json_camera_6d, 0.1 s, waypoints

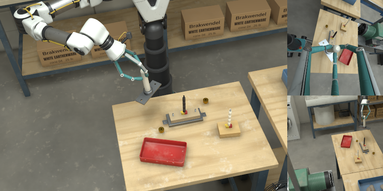R 1 -86 1757, 67 56 49, -14 74 -66, 22, tips 0 -18 199, 13 8 199, -16 8 199. Camera 1519, -8 -68 -73
{"arm": {"position": [0.001, -0.086, 1.757], "rotation": [0.727, -0.377, -0.574, -0.137, 0.739, -0.659], "gripper": 0.022, "thumb": [0.000, -0.018, 0.199], "index": [0.013, 0.008, 0.199], "middle": [-0.016, 0.008, 0.199]}}

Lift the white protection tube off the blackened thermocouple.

{"arm": {"position": [-0.022, -0.052, 1.798], "rotation": [0.728, -0.386, -0.566, -0.125, 0.738, -0.663], "gripper": 0.007, "thumb": [0.000, -0.005, 0.195], "index": [0.007, -0.002, 0.196], "middle": [-0.006, -0.003, 0.194]}}
